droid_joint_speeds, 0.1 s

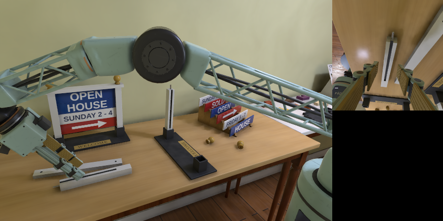R joints 25 67 45 -14 101 158, 807 -443 75, -57 1 -82, -2 -100 0, 54. Torso joints 35. Base. Camera 809 239 566, -41 -82 -40, -90 43 4

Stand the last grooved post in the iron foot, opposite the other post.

[0.00, 0.06, 0.08, 0.01, -0.14, 0.04, 0.69, 0.000, 0.000, 0.000, 0.00]
